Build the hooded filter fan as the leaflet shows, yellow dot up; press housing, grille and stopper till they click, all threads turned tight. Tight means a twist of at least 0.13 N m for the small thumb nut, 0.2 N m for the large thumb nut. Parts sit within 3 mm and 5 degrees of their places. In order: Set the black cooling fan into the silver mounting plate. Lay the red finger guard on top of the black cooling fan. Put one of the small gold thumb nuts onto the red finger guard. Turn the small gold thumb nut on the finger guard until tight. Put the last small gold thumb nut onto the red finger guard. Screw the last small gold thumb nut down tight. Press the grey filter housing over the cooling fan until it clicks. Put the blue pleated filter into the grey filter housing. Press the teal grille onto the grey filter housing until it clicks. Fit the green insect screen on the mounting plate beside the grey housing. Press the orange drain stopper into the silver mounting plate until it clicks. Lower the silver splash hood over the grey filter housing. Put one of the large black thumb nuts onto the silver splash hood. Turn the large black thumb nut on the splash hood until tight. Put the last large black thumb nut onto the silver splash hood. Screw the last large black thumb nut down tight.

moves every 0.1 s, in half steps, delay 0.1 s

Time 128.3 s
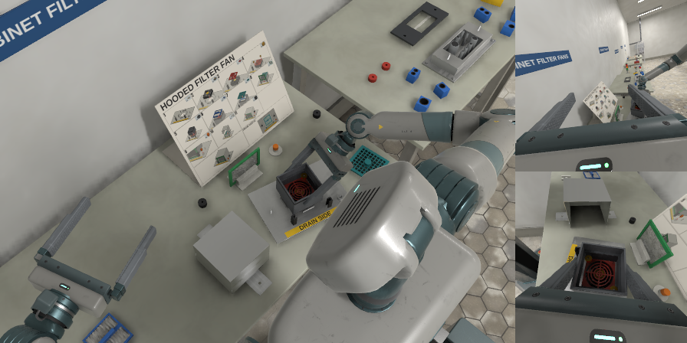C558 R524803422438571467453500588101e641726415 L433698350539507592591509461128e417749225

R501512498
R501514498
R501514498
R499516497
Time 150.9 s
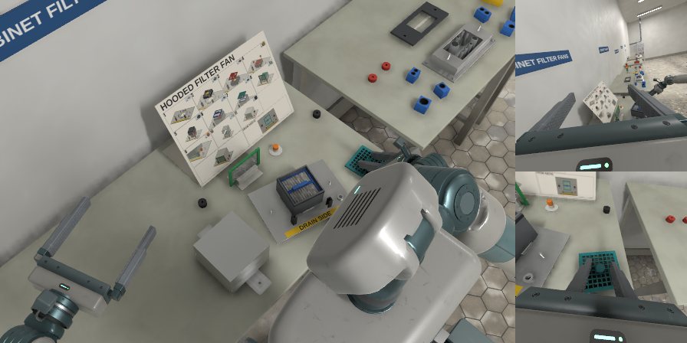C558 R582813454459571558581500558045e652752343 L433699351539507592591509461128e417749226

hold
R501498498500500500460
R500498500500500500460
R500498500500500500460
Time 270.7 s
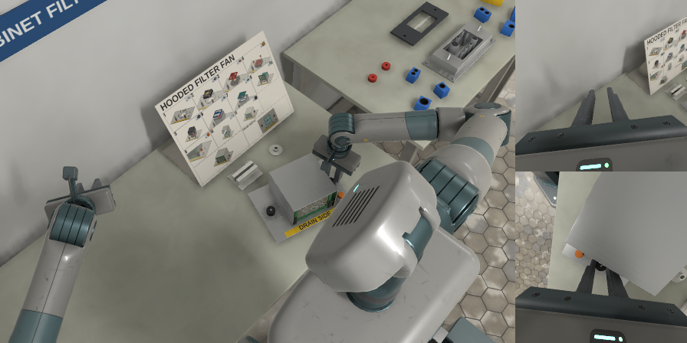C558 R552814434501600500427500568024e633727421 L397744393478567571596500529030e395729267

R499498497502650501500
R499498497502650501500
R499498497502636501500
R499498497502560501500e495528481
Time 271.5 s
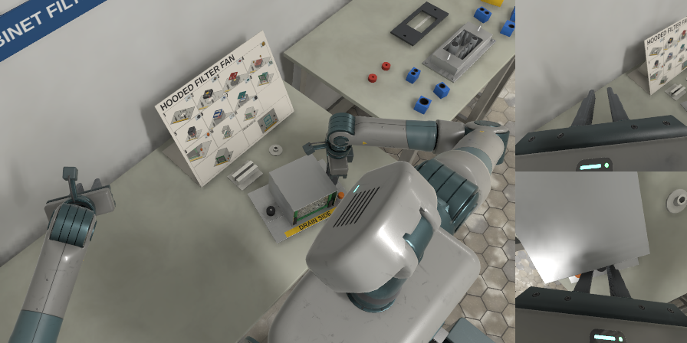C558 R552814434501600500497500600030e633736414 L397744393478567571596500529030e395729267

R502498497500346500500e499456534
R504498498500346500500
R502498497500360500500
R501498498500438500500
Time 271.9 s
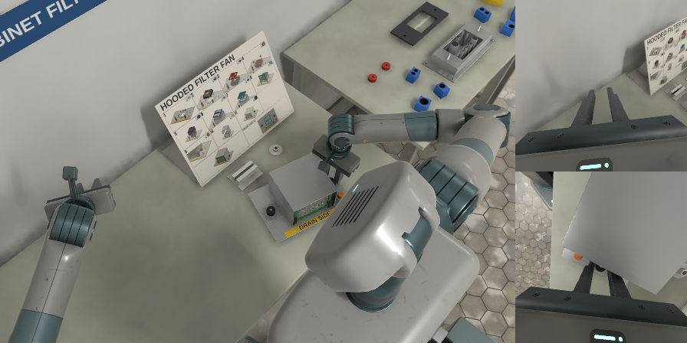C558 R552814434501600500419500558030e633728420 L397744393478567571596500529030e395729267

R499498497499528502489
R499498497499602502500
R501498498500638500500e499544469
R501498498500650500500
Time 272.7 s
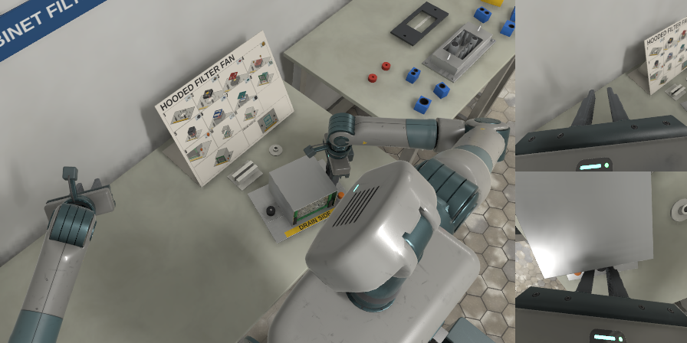C558 R552814434501600500497500600025e634734415 L397744393478567571596500529030e395729267

R501498498500472500510
R501498498500398500505
R499498497500362500500
R499498497500350500500
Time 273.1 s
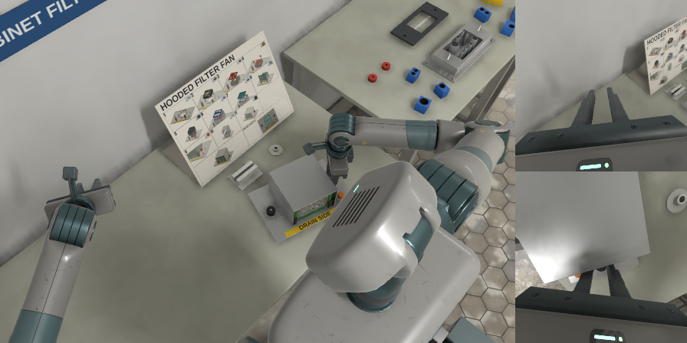C558 R552814434501600500488500599030e634735414 L397744393478567571596500529030e395729267

R499498497500346500500e496458535
R501498498500346500500
R502498497498360499500
R502496497498438499500
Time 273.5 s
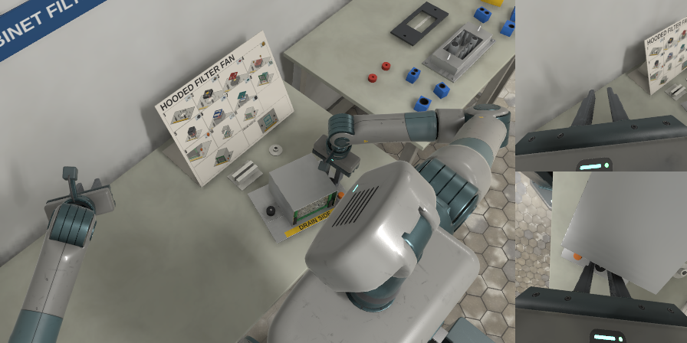C558 R552815434501600501419500558030e633728420 L397744393478567571596500529030e395729267

R502498497500528500489
R499498497499602502500
R499498497502638501500e504542470
R499498497502652501500
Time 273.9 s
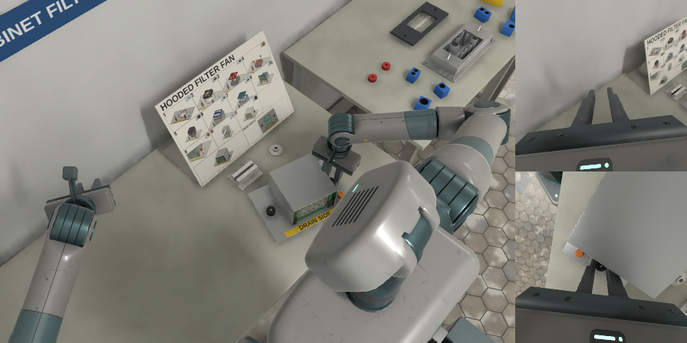C558 R552814434501600500424501565024e633727421 L397744393478567571596500529030e395729267

R499498497502654501500
R499498497502656501500
R499498497502640501500e494560455
R499498497502566501500
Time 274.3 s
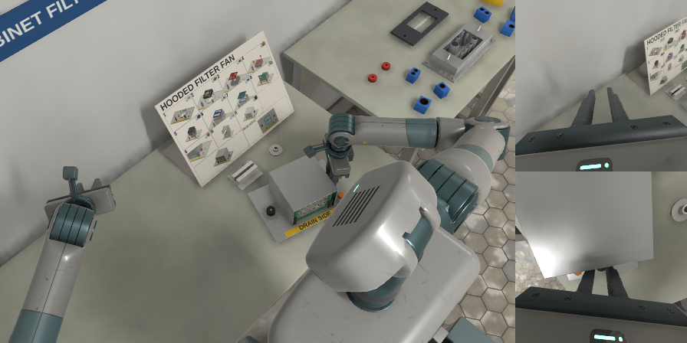C558 R552814434501600500486500599023e634734416 L397744393478567571596500529030e395729267

R499498497502476501510
R499498497500404500507
R499498497500368500500
R500498500500356500500
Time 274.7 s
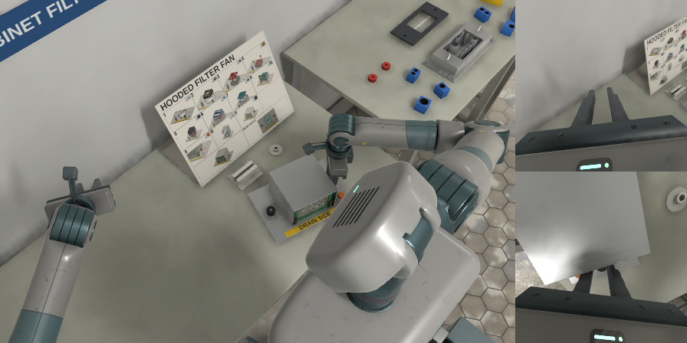C558 R552814434501600500499500600030e633735415 L397743393478567571596500529030e395729267

R501498498500352500500
R503498499499352502500e497462528
R502498497499358502500
R501498498500396500500
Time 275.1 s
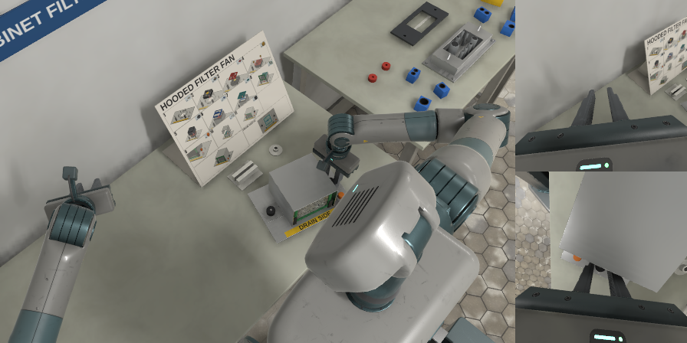C558 R552814434501600500422500563030e633728421 L397744393478567571596500529030e395729267

R502498497500440500500
hold
hold
R498498496500498500500
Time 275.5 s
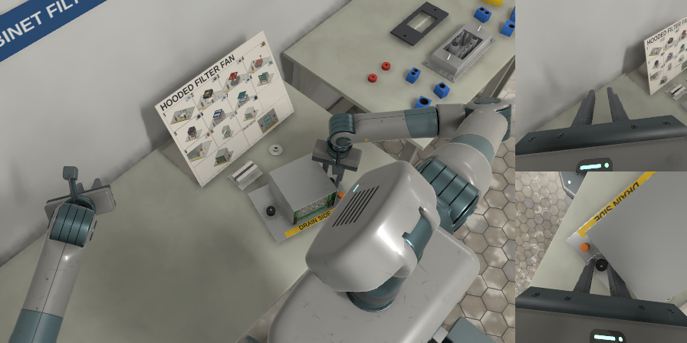C558 R552815435500600500405500531030e633725422 L397744393478567571596500529030e395729267

hold
hold
R499498497500544500489
R499498497500590500500
R499498497501628498500
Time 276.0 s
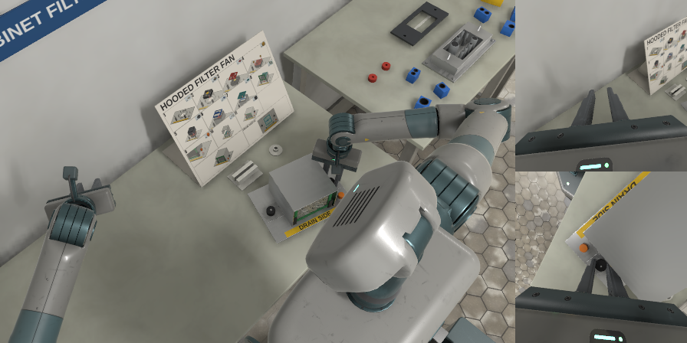C558 R552815434500600500408500540024e633725422 L397744393478567571596500529030e395729267

R499498497501642498500
R499498497501646498494e497550466
R499498497500648500500
R499498497502650501500
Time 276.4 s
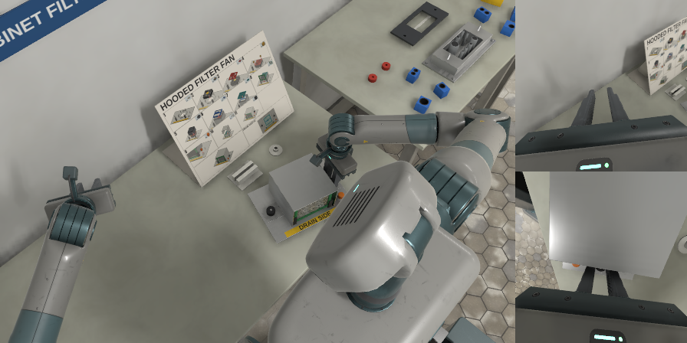C558 R552815434501600500459500591024e634730419 L397743393478567571596500529030e395729267

R499498497502636501500
R499498497502560501500
R498498499502470501510e498494508
R498498499500398500506
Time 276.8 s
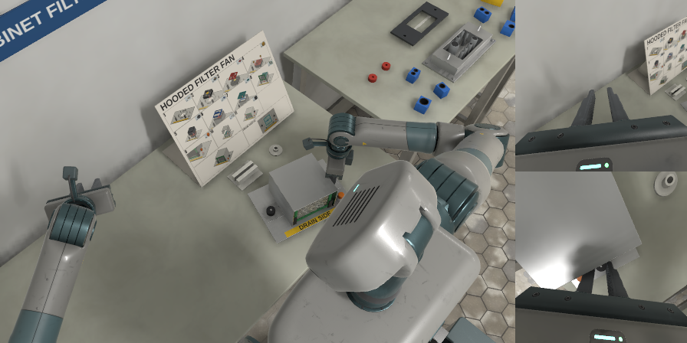C558 R552815434501600500517500599024e633737413 L397744393478567571596500529030e395729267

R498498499500362500500
R501496498500350500500
R503496499500346500500
R504498498500346500500
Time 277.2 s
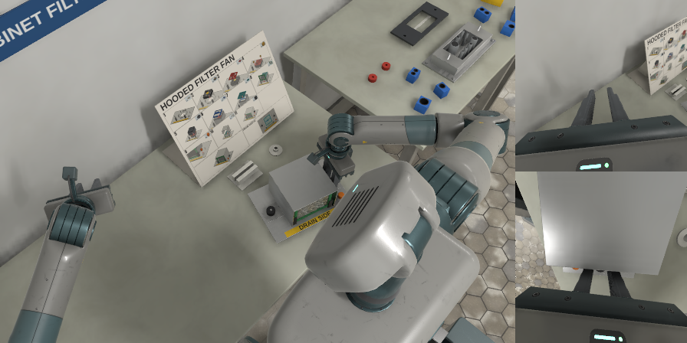C558 R552815434501600500458500591030e633731418 L397744393478567571596500529030e395729267

R502498497500360500500
R500498496500438500500e497492510
R501498498500528500489
R499498497499602502500
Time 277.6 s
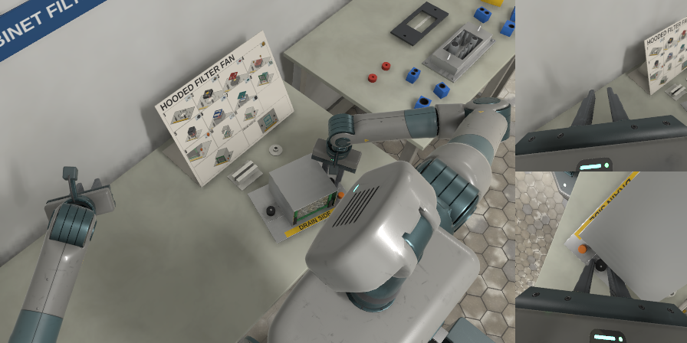C558 R552815434501600501409500541030e633725423 L397744393478567571596500529030e395729267

R501498498500638500500
R501498498500652500500e500548465
R501498498500656500494
R499498497502656501500
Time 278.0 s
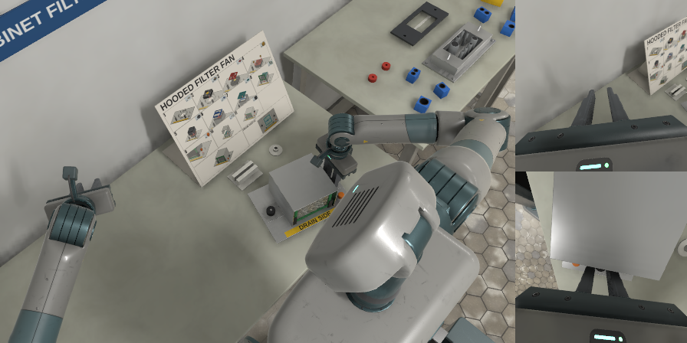C558 R552815434501600500457500590025e633729419 L397743393478567571596500529030e395729267

R501498498502640501500
R501498498502562501500
R501498498502472501510e498494508
R501498498500398500505
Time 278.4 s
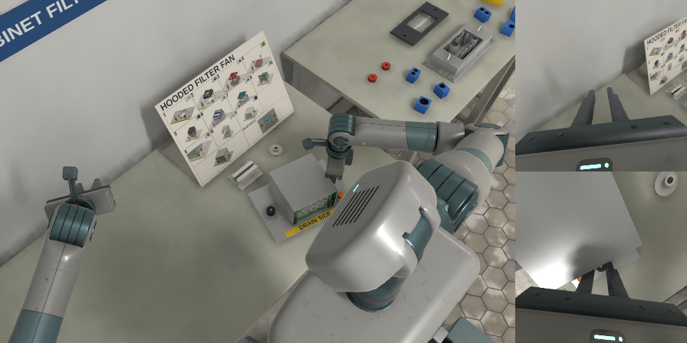C558 R552815434501600500517500599025e633737413 L397744393478567571596500529030e395729267

R499498497500362500500
R499498497500350500500
R499498497500346500500
R501498498500346500500
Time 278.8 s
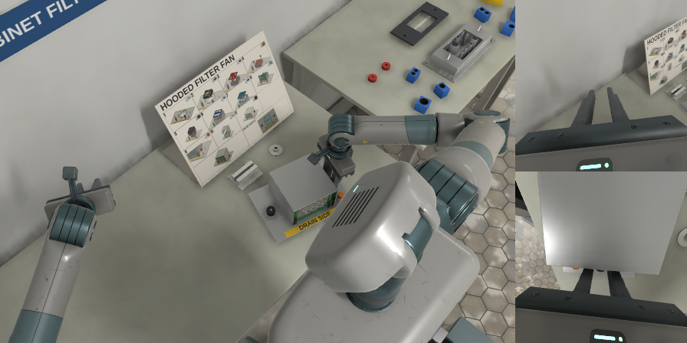C558 R552815434501600500449500586030e633731418 L397744393478567571596500529030e395729267

R501496498500360500500
R502498497498438499500
R502498497500528500489e500512493
R500498496499602502500
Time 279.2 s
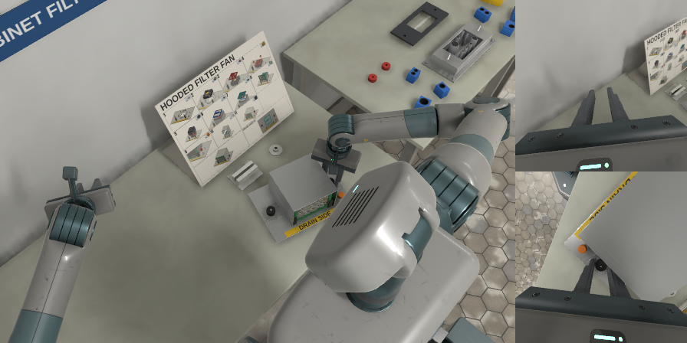C558 R552815434501600501408500540030e633724423 L397744393478567571596500529030e395729267

R499498497499638502500
R499498497502652501500e502548464
R499498497502654501500
R499498497502656501500
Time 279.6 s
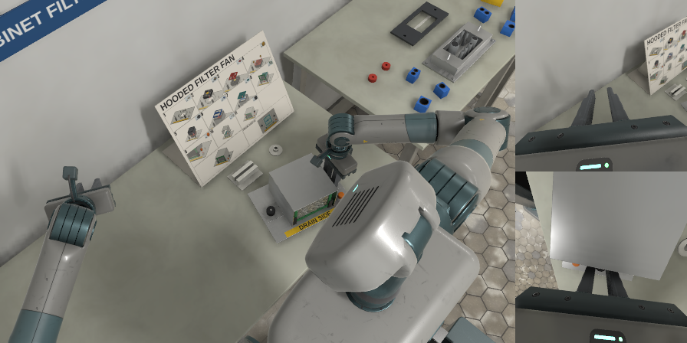C558 R552815434501600500457501590023e633729419 L397744393478567571596500529030e395729267

R499498497502640501500
R499498497502564501500
R498498499502476501510e497496505
R498498499502404501507
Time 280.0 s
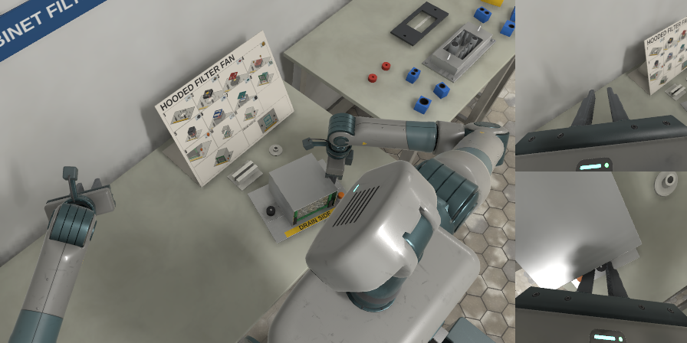C558 R552815434501600499518500598023e633736414 L397744393478567571596500529030e395729267

R501498498500368500500
R501498498500356500500
R501498498500352500500
R501498498500352500500
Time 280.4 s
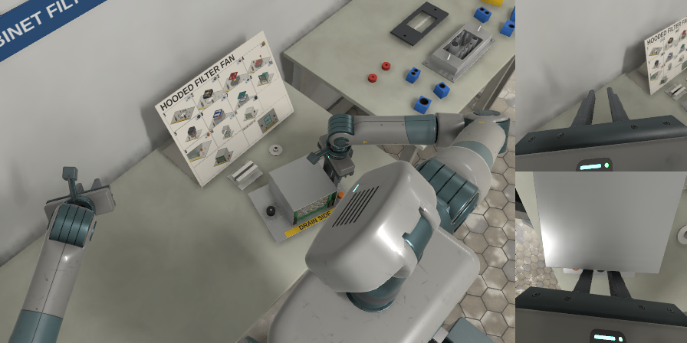C558 R552815434501600500452500588030e633731418 L397744393478567571596500529030e395729267

R501498498500360500500
R502496497500396500500e495482516
hold
hold
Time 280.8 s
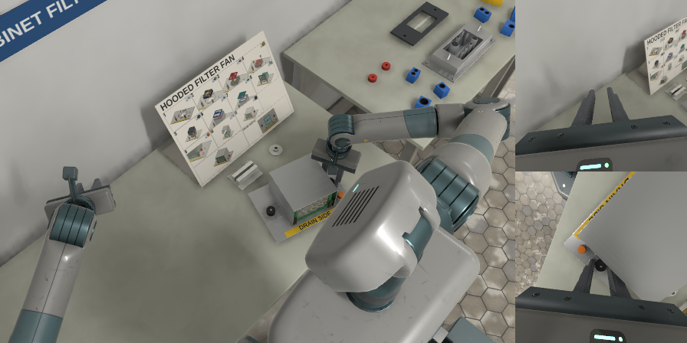C558 R552815434501600501409500541030e633724423 L397744393478567571596500529030e395729267

hold
R498498496500498500500
hold
R499498497
R499498497
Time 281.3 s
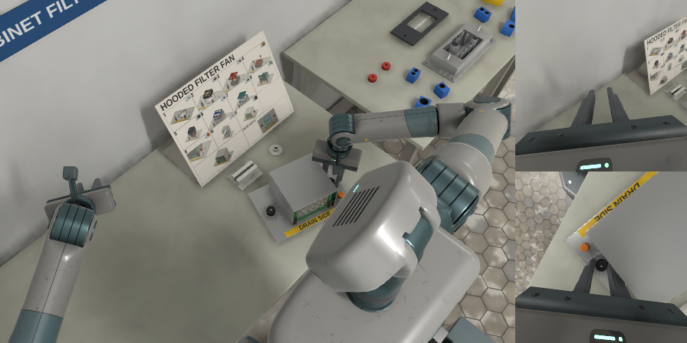C558 R552815434500600500405500531030e633724423 L397744393478567571596500529030e395729267

R499498497501508498489
R499498497501544498500
R499498497500588500500
R499498497500624500500
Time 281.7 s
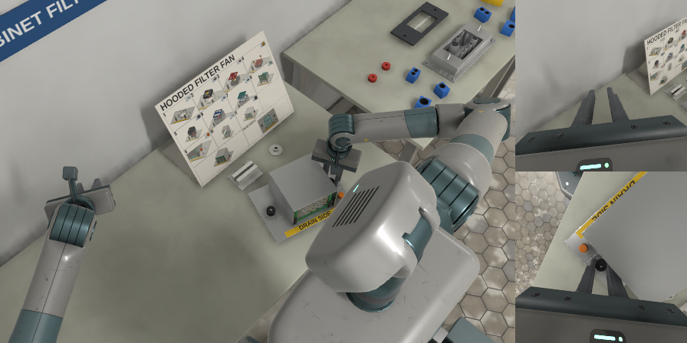C558 R552815434500600500409500541024e633725423 L397744393478567571596500529030e395729267

R499498497500642500494
R499498497500648500500
R499498497500650500500e497554461
R499498497500650500500
